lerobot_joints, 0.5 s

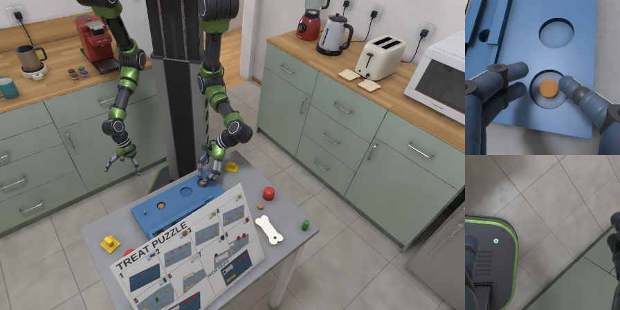R joints 1 -30 95 30 -62 55, 278 -205 721, 32 -22 -92, 21 -93 29, 126, tips 0 -75 146, 12 74 147, -12 74 147. L joints 31 -19 114 45 -110 9, 398 232 917, 64 -30 -71, -61 -76 -23, 31, tips 0 25 145, 12 -22 146, -12 -23 147. Torso joints 727. Base. Camera 1149 434 1826, -70 -9 -71, -16 99 4
{"right_j1.pos": 0.8, "right_j2.pos": -29.9, "right_j3.pos": 95.0, "right_j4.pos": 29.6, "right_j5.pos": -62.0, "right_j6.pos": 55.5, "right_grip.pos": 100, "right_thumb_x.pos": 0.0, "right_thumb_y.pos": -74.9, "right_thumb_z.pos": 145.6, "right_index_x.pos": 11.5, "right_index_y.pos": 73.7, "right_index_z.pos": 146.7, "right_middle_x.pos": -11.5, "right_middle_y.pos": 73.7, "right_middle_z.pos": 146.7, "left_j1.pos": 31.2, "left_j2.pos": -19.5, "left_j3.pos": 113.9, "left_j4.pos": 44.8, "left_j5.pos": -109.9, "left_j6.pos": 9.0, "left_grip.pos": 24, "left_thumb_x.pos": 0.0, "left_thumb_y.pos": 25.0, "left_thumb_z.pos": 145.4, "left_index_x.pos": 11.5, "left_index_y.pos": -22.2, "left_index_z.pos": 146.0, "left_middle_x.pos": -11.5, "left_middle_y.pos": -23.4, "left_middle_z.pos": 146.7, "t1.pos": 727.1, "forward.pos": 0.0, "left.pos": 0.0, "turn_left.pos": 0.0}

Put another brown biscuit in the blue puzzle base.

{"right_j1.pos": 0.8, "right_j2.pos": -29.9, "right_j3.pos": 95.0, "right_j4.pos": 29.6, "right_j5.pos": -62.0, "right_j6.pos": 55.5, "right_grip.pos": 100, "right_thumb_x.pos": 0.0, "right_thumb_y.pos": -74.8, "right_thumb_z.pos": 145.6, "right_index_x.pos": 11.5, "right_index_y.pos": 73.6, "right_index_z.pos": 146.8, "right_middle_x.pos": -11.5, "right_middle_y.pos": 73.6, "right_middle_z.pos": 146.8, "left_j1.pos": 46.7, "left_j2.pos": -17.3, "left_j3.pos": 110.7, "left_j4.pos": 47.3, "left_j5.pos": -104.3, "left_j6.pos": 9.8, "left_grip.pos": 25, "left_thumb_x.pos": 0.0, "left_thumb_y.pos": 24.7, "left_thumb_z.pos": 145.4, "left_index_x.pos": 11.5, "left_index_y.pos": -23.6, "left_index_z.pos": 147.0, "left_middle_x.pos": -11.5, "left_middle_y.pos": -24.2, "left_middle_z.pos": 146.7, "t1.pos": 727.1, "forward.pos": -0.1, "left.pos": 0.0, "turn_left.pos": 0.0}
